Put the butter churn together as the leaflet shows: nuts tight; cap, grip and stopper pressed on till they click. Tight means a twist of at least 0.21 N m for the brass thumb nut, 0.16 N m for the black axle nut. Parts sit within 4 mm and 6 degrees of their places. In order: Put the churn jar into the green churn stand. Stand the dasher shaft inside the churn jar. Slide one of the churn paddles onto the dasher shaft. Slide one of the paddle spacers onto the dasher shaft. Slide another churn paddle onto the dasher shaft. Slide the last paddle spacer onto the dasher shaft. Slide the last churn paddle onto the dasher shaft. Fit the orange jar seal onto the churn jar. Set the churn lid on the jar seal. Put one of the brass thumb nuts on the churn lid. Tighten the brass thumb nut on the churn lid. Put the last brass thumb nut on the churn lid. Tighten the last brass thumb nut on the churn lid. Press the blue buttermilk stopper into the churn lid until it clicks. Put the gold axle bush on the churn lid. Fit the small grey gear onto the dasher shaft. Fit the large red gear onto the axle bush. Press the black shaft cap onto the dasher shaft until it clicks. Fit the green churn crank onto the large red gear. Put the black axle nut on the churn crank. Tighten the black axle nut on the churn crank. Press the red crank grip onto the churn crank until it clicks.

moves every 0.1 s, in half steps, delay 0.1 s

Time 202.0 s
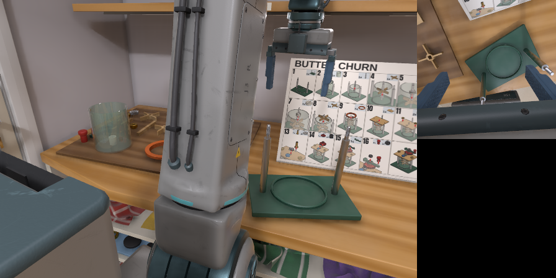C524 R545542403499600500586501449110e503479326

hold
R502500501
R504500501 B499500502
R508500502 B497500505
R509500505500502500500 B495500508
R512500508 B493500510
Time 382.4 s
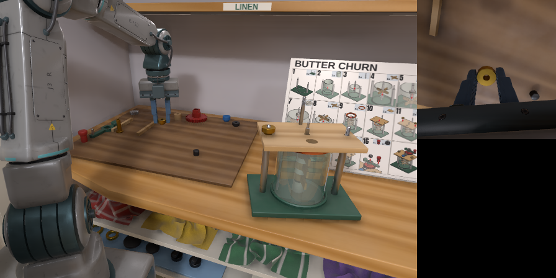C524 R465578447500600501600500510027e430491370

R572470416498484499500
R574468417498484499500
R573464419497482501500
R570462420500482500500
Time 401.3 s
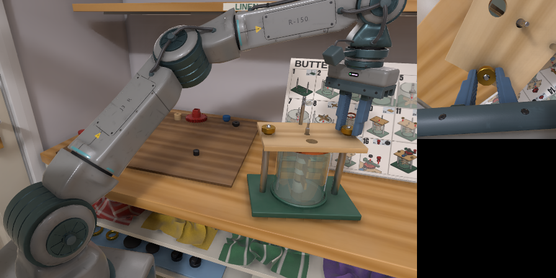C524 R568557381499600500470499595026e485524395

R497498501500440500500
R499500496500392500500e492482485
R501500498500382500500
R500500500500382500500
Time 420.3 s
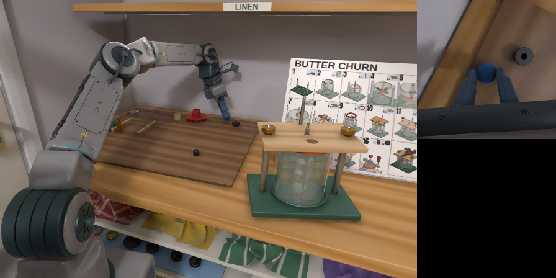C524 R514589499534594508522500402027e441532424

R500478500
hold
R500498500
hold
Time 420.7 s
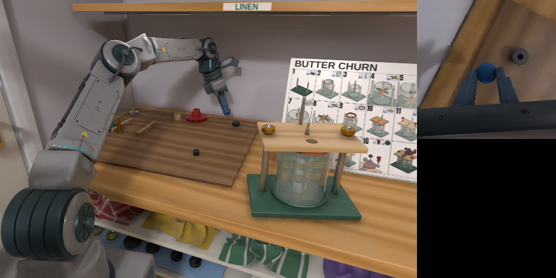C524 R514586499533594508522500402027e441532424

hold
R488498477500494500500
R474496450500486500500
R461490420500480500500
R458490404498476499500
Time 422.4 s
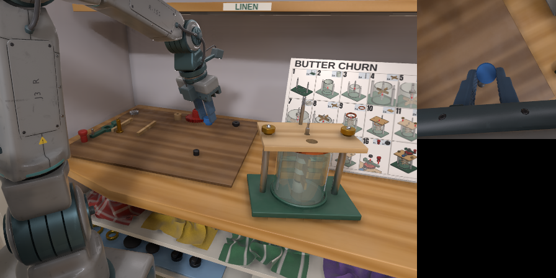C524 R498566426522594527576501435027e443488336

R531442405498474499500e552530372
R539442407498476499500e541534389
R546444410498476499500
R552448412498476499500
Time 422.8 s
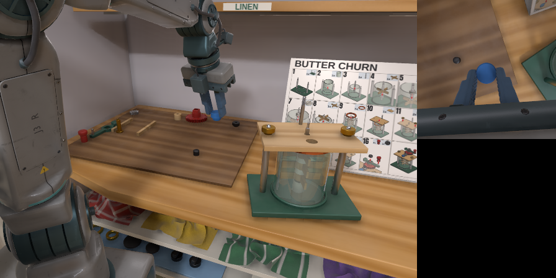C524 R504556409518594530586500448027e453495312

R562452415497476501500
R571456418499474502500
R577464424500474500500e549538459
R583472426498476499500e555540467
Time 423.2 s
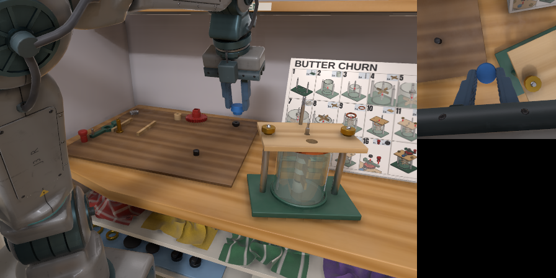C524 R517546392511594533594501466027e461503301

R589486432498476499500
R593498440498476499500
R593512448500476500500
R585522458500478500500
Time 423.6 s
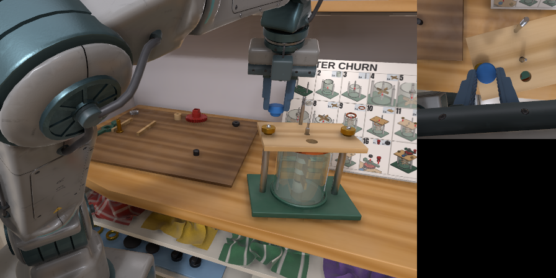C524 R537545377505594534599500485027e474511297

R567526469501482498500
R547524480499488497500
R522512490499494497500
R507504498
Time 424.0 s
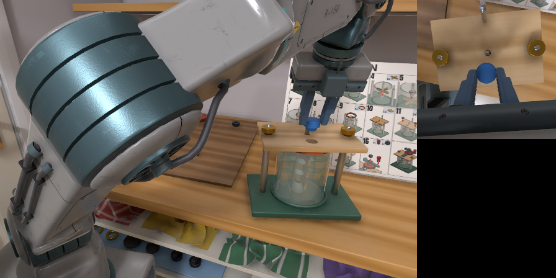C524 R548549373502594534600500494027e482517297

R500500500500500500500
hold
R500502500
R496510501
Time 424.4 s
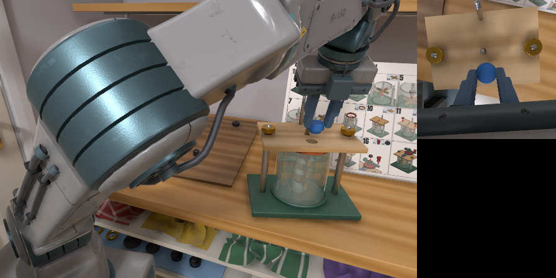C524 R548549373502594534600500495027e482517297

R494522500
R494524498
R499522497
R498518499
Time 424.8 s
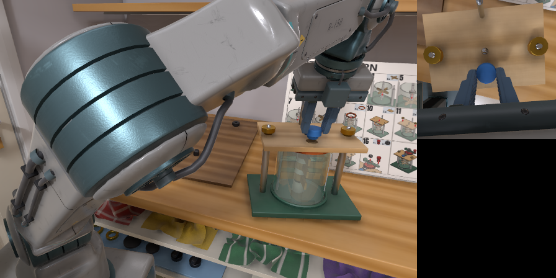C524 R547553373502594534600500495027e482518295

R499516502
R500516500
R500514500
R500512500499500502500
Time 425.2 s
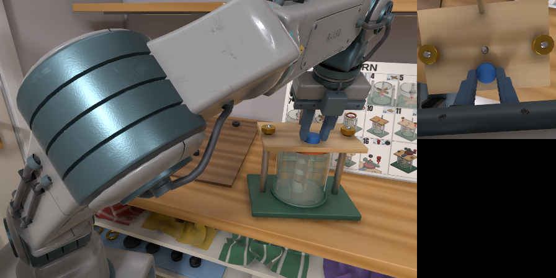C524 R547556373502594535600500495027e482519295

hold
hold
R500504500
R500496500
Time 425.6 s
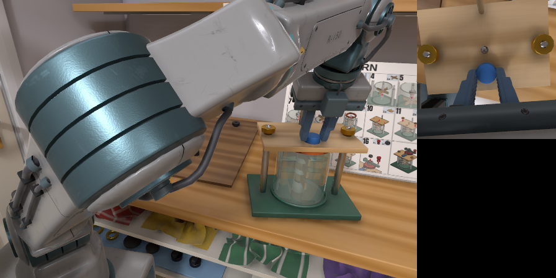C524 R547556373502594535600500495027e482519295

hold
R500494500
hold
hold
R500494500500500500514
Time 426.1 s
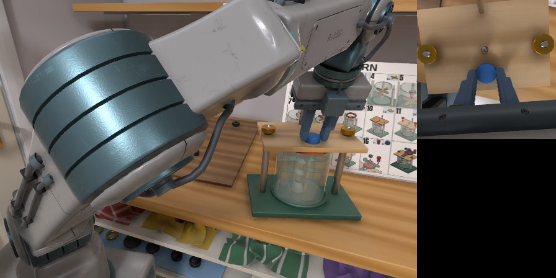C524 R547556373502594534600500495027e482518295

R500494500500500500511
R498496499
hold
R497488501
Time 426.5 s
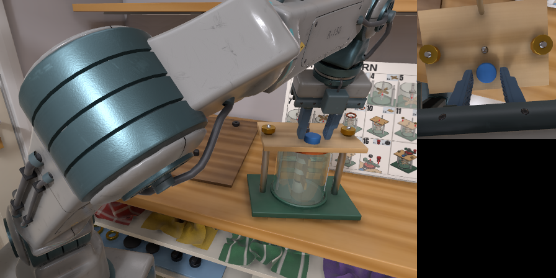C524 R547555373502594534600500495038e482518295

R497460501
R486440512498500499490
R464438526496500501500
R440450541496500501500e478470522
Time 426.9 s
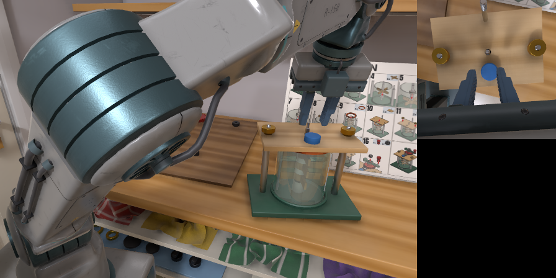C524 R544545375502594533600500495028e480514299

R428466548496500501500
R421482548496500501500
R419494549494500500500
R419502549494500500500
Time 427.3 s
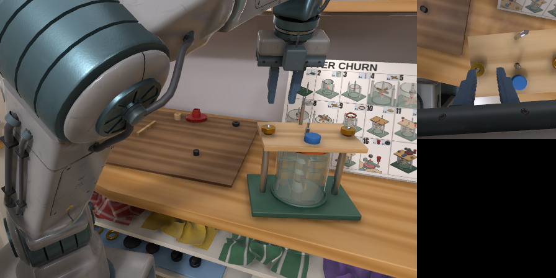C524 R526541386502596528600500495028e473508302

R419508549496500501500
R419512547496500501500e475480511
R417516547495498503500
R419520547495498503500
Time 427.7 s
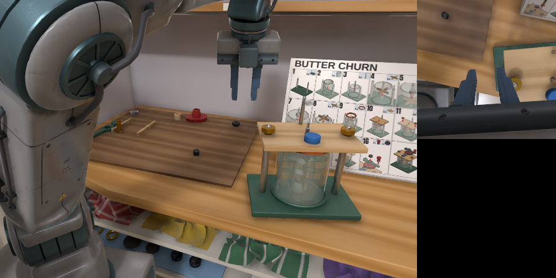C524 R509544396501597525600500495028e467503305

R419524547496500501500
R419524547496500501500
R421526548496500501500e483484526
R423526548496500501500e486484529
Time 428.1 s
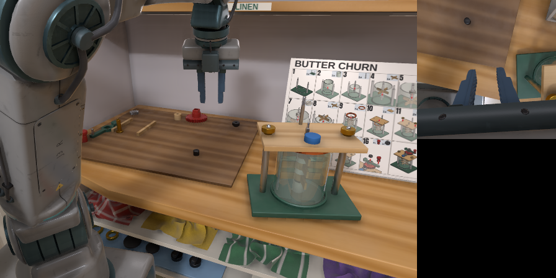C524 R495548404501598521600500495028e462499310

R424528547496500501500e484482535
R422530546494498500500e481480540
R423532548494498500500e479480544
R424530551496500501500
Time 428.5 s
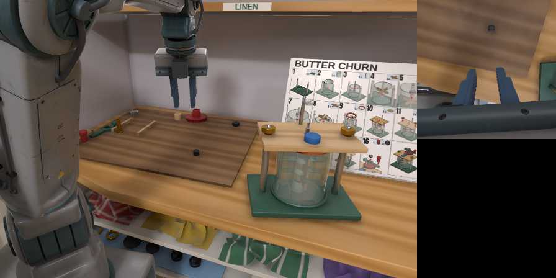C524 R479555414501599517600499495028e458495318

R424530551495500503500
R427532550496500501500
R428534552496500501500
R428532552496500501500
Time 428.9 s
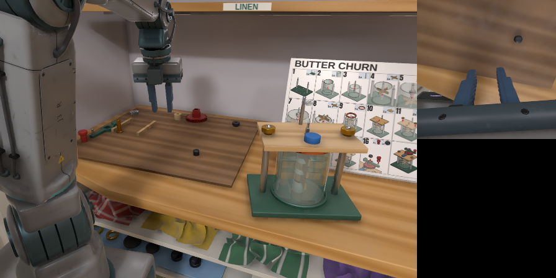C524 R462562426501599513600500495028e451490331

R428532554496498501500
R429532557496498501500
R431530557496500501500
R433530558496500501500
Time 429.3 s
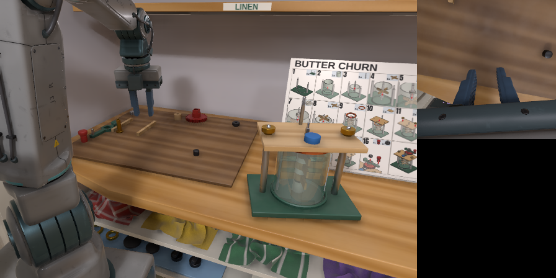C524 R447569438501600509600500495028e439487346

R436528561496500501500
R437528564496500501500
R438528568496500501500
R442526569496500501500e420526583
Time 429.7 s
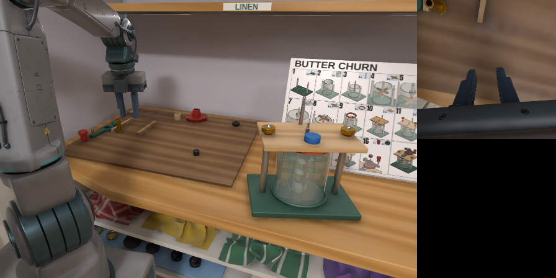C524 R436574449500600506600500495028e422489363

R445522572496500501500e425532583
R446520575496500501500
R452518577496500501500
R461514569496500501500
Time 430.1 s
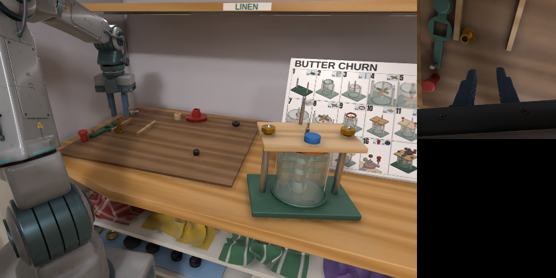C524 R424579464500600502600500495028e409497380

R469510555
R482506534
R492502516499498502500
hold
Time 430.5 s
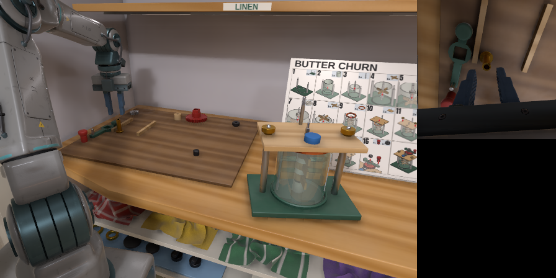C524 R420580473500600500600500496028e405502388

R502498501500500500500
hold
hold
R500516500
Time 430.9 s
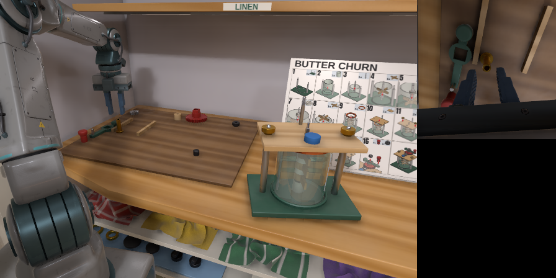C524 R420580473500600500600500496028e405502388

R498530499
R498536499
R501532498
R502526501
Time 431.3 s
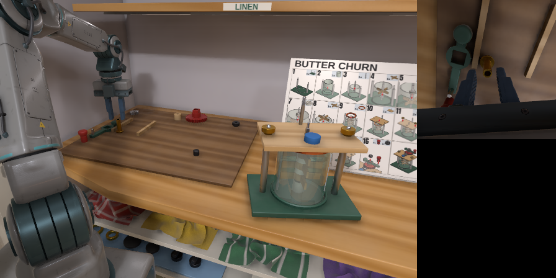C524 R420586473500600500600500496028e405503390

R500520500
R500512500501500498500
hold
hold
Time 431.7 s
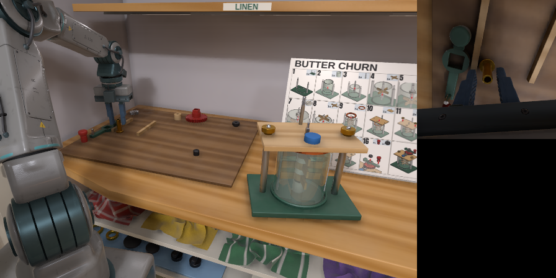C524 R420589473501600500600499496028e404503390

R500498500500500500472
hold
hold
hold
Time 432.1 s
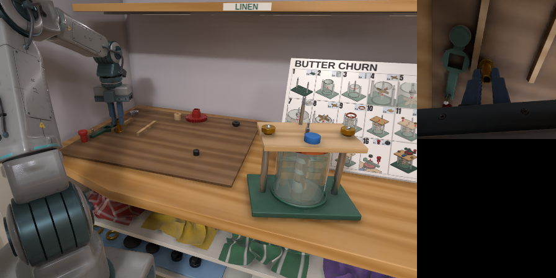C524 R420589473501600500600499496013e404503390

R500498500
R500486500
R502472501
R503466499
R501472498
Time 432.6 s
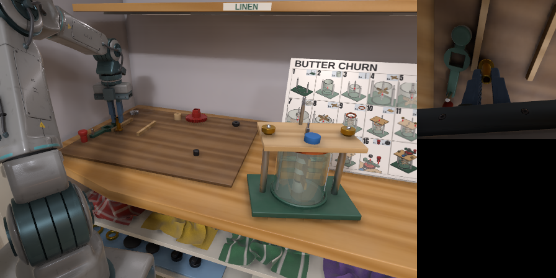C524 R420585473501600500600499496013e405502389

R500484500
R500494500
hold
hold
